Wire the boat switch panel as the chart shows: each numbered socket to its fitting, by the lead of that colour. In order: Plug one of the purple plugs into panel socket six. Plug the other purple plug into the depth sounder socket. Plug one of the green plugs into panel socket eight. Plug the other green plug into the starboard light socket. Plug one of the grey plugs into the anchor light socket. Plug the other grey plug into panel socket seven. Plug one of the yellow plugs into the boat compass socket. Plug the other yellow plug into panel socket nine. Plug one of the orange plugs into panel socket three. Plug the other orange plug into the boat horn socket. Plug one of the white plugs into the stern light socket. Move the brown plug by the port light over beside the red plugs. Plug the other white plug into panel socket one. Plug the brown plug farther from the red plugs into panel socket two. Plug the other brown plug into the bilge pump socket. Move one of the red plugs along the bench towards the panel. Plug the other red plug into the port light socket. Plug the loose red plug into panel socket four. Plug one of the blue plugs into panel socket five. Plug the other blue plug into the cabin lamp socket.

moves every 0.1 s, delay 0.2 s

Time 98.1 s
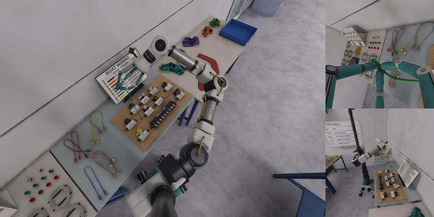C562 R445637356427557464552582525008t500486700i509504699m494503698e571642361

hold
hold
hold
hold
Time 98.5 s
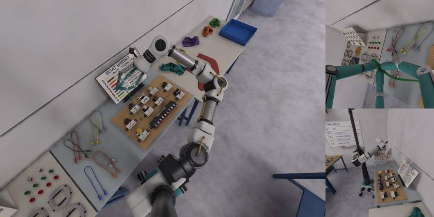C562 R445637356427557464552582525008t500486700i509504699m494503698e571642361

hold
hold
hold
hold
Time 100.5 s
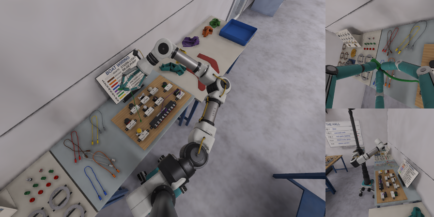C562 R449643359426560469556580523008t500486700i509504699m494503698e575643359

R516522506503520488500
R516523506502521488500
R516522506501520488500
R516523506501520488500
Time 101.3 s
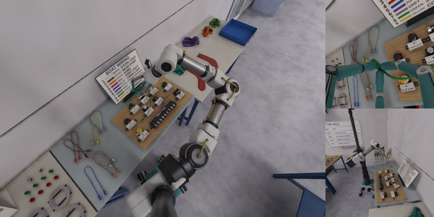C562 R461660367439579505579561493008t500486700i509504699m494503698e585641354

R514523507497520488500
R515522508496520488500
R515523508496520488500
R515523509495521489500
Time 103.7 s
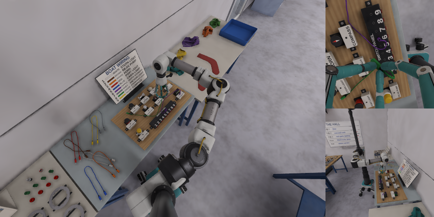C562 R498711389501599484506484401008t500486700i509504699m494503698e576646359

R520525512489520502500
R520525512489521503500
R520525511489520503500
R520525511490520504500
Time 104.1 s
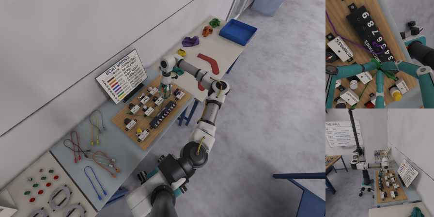C562 R504720393495596471483471406008t500486700i509504699m494503698e578650358

R519526510490520504500
R519526510490521505500
R518527509490521506500
R517528508491521507500
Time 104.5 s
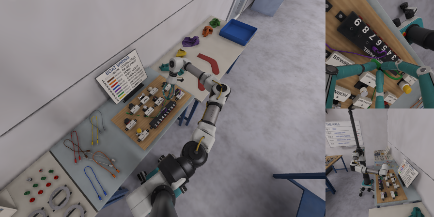C562 R510728397483591461463458417007t500486700i509504699m494503698e581655356

R516529507491520507500
R515530505492520507500
R512531504492520508500
R510531502493520508500
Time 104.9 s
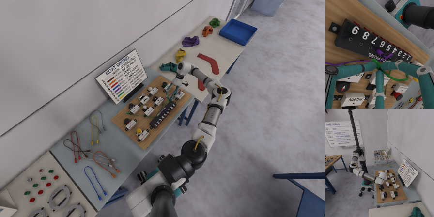C562 R515739400465583457447444436007t500486700i509504699m494503698e584660354

R507529500494517507500
R505526499496512505500e502511497
R501517498
R499508499500503501500
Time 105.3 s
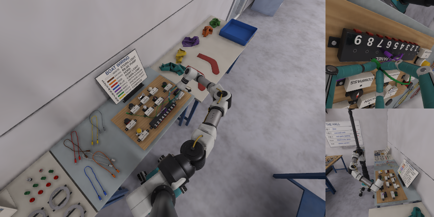C562 R517748401450576459441435452007t500486700i509504699m494503698e587665351

hold
hold
hold
hold
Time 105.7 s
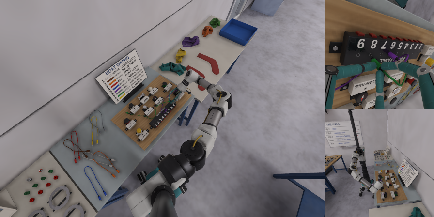C562 R517753402446574461440433457007t500486700i509504699m494503698e587666351

hold
R499497497
hold
hold
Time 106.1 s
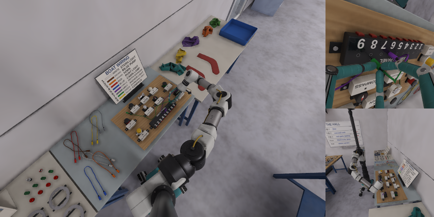C562 R517753402446574461440433457007t500486700i509504699m494503698e587666351

hold
hold
R499503496500500503500
R498507493499500505500
R498509493
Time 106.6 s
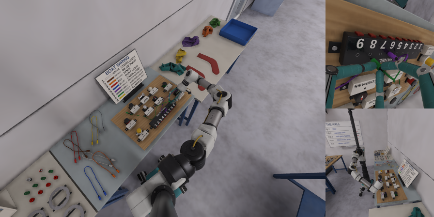C562 R517752401446574461440433457007t500486700i509504699m494503698e587665351

R498508495
R498506498
R499506498
R500505499
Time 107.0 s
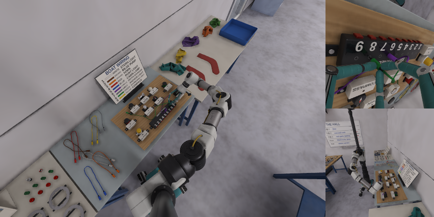C562 R516755400443571460443430457007t500486700i509504699m494503698e587667350

R501505499
R501504499
hold
hold
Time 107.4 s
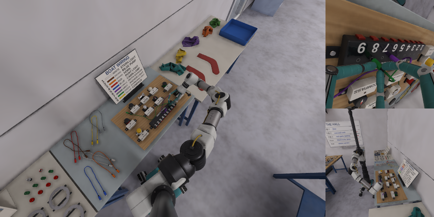C562 R516757400443571460443430457008t500486700i510505699m495504698e587668351

hold
R501503499
R502506500
R503509500
R503511500i491495497m509495497
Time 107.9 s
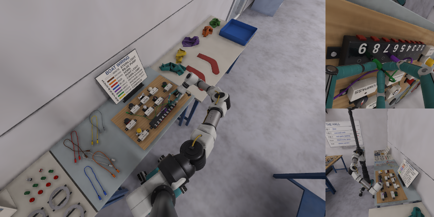C562 R517758401442571460443430457010t500486700i510507699m495506699e586669351

R503513499
R503515499
hold
R502510498
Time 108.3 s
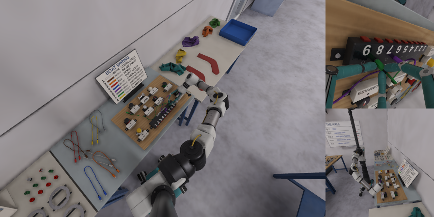C562 R518760402442571460443430457012t500486700i510510699m495508699e585670353

hold
hold
hold
R498500494t500495500i505496500m488500501
R496493492i506495500m486500501
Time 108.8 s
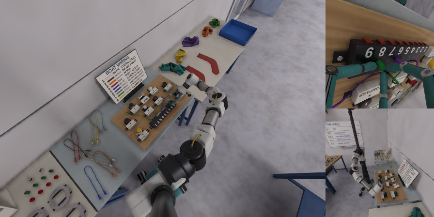C562 R518761403442570460444429458016t500486700i511513700m495512699e584671353

R495491492i507495500m485499501
Ri504498500m492498500
Ri501500500m500498500
Ri499501500m503499500
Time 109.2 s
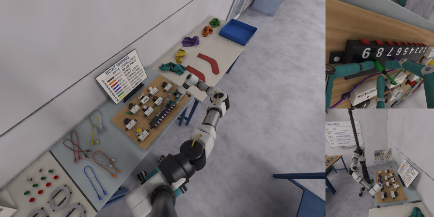C562 R517760400443571460443430458025t500482700i516508700m483511700e586670351

Rm504500500
R500498498
R503495500
R506491502
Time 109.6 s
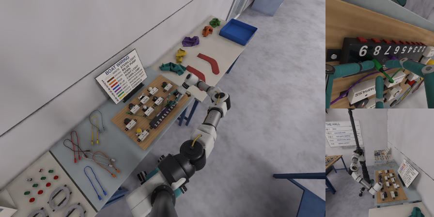C562 R517759400443572460443430457026t500481700i517509699m482509700e587669351

R509487505
R510485505
R508488504
hold
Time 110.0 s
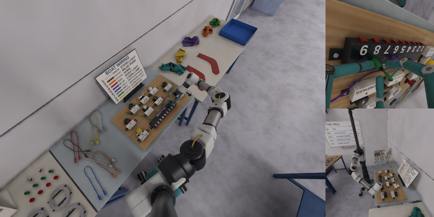C562 R518757401443572460443430457025t500481700i516509699m484509700e587668351

hold
hold
R499487498501498500500
R498476498501496499500
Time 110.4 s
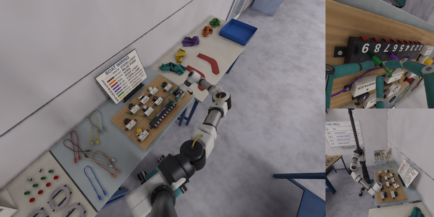C562 R520754402443572460443430457025t500481700i516509699m484509700e587668351

R495467497503490496500
R490468496505485494500
R483471494507480492500
R478476492508478492500
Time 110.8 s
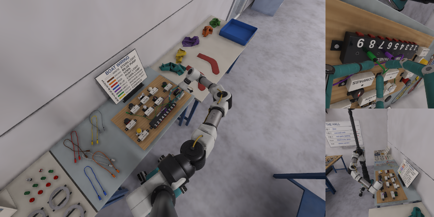C562 R520747402447574458444432452025t500481700i516509699m484509700e587665351

R474481490508478493500
R472485489508478493500
R471490488509478494500e476490515
R470492487509478494500
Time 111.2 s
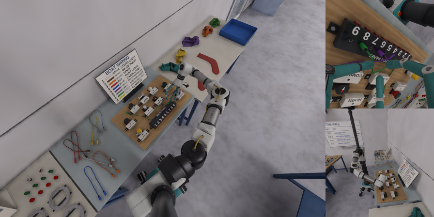C562 R514740399465581454453442433025t500481700i516509699m484509700e583661355

R470495487510478495500
R470496486510478496500
R470498486510478496500
R470497486511478497500
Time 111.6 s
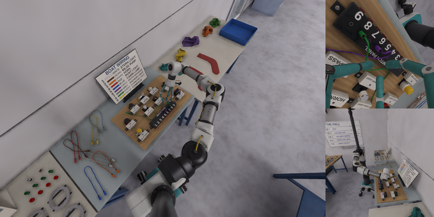C562 R505739396482588456469453417025t500481700i516509699m484509700e575658359

R470498485511478498500
R470497485511478499500
R471498485511479499500
R471498485511479500500
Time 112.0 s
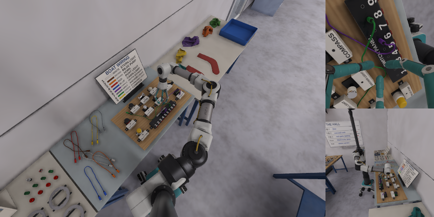C562 R496739392495594465491465407025t500481700i516509699m484509700e569656362

R471498485511478501500
R471498485511478502500
R472498485510478502500
R472498485510479503500
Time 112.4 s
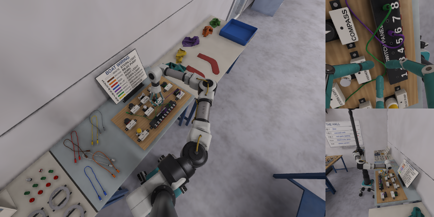C562 R487739388503597477515477404025t500481700i516509699m484509700e564654364

R472498485510478503500
R473498485510478504500e490494503
R473498485510478505500
R474498485510478506500
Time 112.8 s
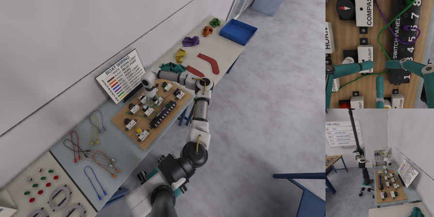C562 R478739385504599490540489409025t500481700i516509699m484509700e559653365

R474498485509479506500
R474499485509479507500
R474500486508478507500
R474502486508478508500
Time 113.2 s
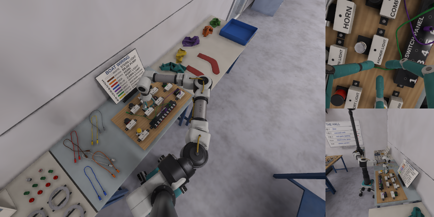C562 R469738381499600501562502422025t500481700i516509699m484509700e556650366

R475504487507478508500
R476508487507479509500
R478512488506478509500
R481516489505478510500
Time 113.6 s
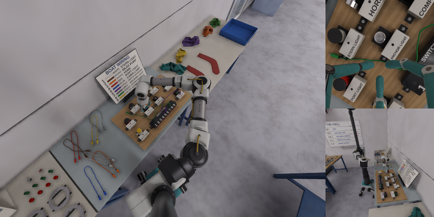C562 R459739377488599509579515441025t500481700i516509699m484509700e555651367

R486520492505478510500
R490523494504479510500
R495525496503483509500e515514495
R498524497502488507500
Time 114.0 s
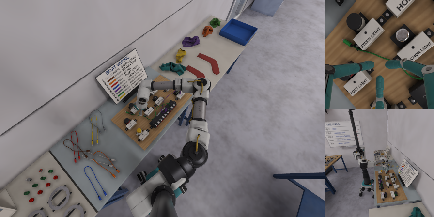C562 R452745375475596510589527464025t500481700i516509699m484509700e556655366

R500516499501493504500
hold
hold
R500500498
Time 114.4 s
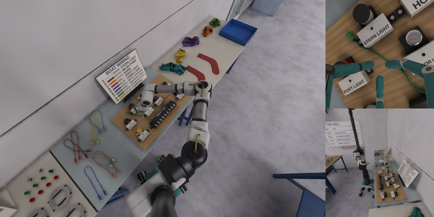C562 R451753374467594508591534478025t500481700i516509699m484509700e560660365

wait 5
R500499499
hold
hold
Rt500501499i491495500m509495500
hold
Rt500501500i491495500m509495500
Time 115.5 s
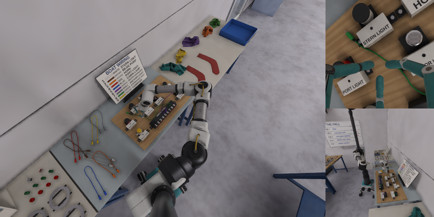C562 R451754374467594508591534478024t500481700i516509699m484509700e560660365

hold
hold
Rm501499500
hold
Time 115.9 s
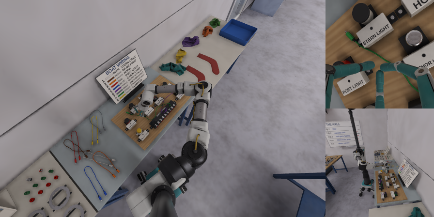C562 R451754374467594508591534478008t500483700i506503700m494503700e560660365

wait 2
R494506501
R488515503500499500500
R481524505
R478528506500498500500
R480528505
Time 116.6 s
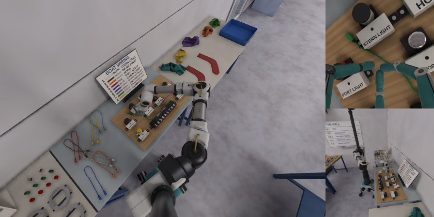C562 R449757375467594507592534479008t500483700i506503700m494503700e558661366

R484526504
R491522502
R496516499
R503509495
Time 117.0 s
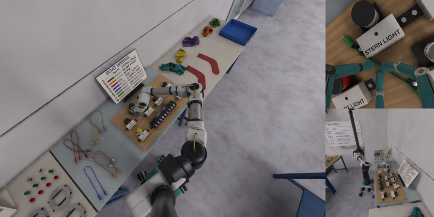C562 R443766377467594507592534480008t500483700i506503700m494503700e550666366

R508503491
R514501486i499500500
R518500483i498502500m500502500e518497497
R520500482i497504500m499504500e519495497
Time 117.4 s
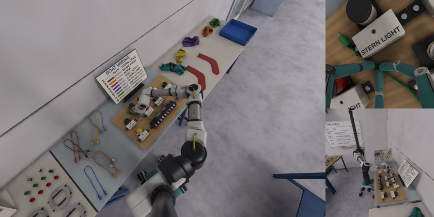C562 R443770376467594507592534480007t500483700i506502699m495502699e550668366

R520500481i497506501m499506501
R520500481i497507501m499506501
R521500481i498507501m499505502
R521501481
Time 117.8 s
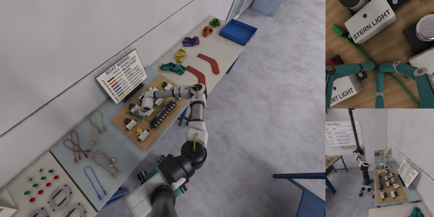C562 R449770371466594507592535480007t500483700i505503699m494504699e555667366

R521501481
R520501481
R518501483
R512502488
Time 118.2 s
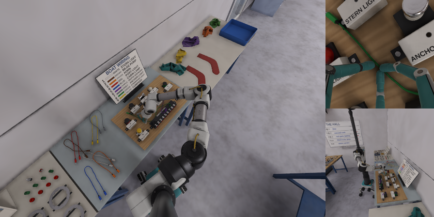C562 R455769366466594507592535480008t500483700i505504700m494504700e561666364

hold
R503502496
hold
hold
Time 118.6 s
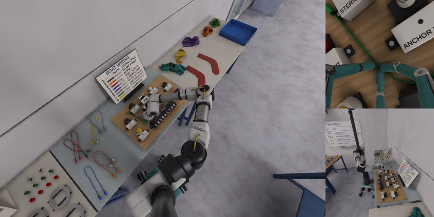C562 R459769363466594507592535480008t500483700i505504700m494504700e565666363

R502497497i511505500m489505500
R502492497t500499500i514507499m486507499
R501484498i516507499m485507499
R499477498i507503500m494503500
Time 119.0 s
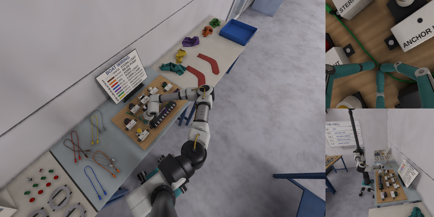C562 R460769362467594507592534480014t500483700i509506699m490506699e565666363

R499475499i499500501m501499501
R499478498i496498501m504498501
R500485498
Re502493500
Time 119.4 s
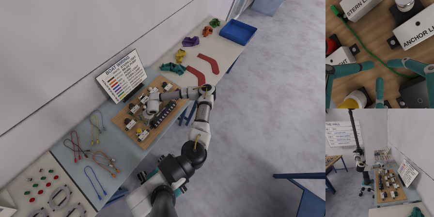C562 R460763362467594507592534480028t500482700i519511700m482510700e567664363

hold
hold
hold
hold
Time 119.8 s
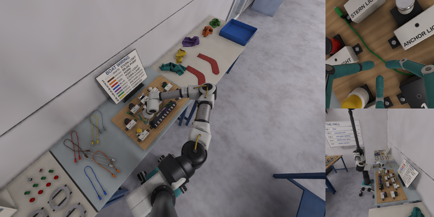C562 R460760362467594507592534480024t500482700i516509700m484509700e567662363

R500488499501501500500
R499477499500503500500
R498470499500509498500
R497470498499516497500
R493472499499521496500
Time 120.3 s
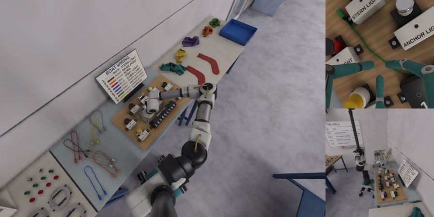C562 R460757362467594508592534479024t500482700i516509700m484509700e568660362

R490473500499523496500
R486475502498523496500
R483478504498523496500
R479482506497523496500
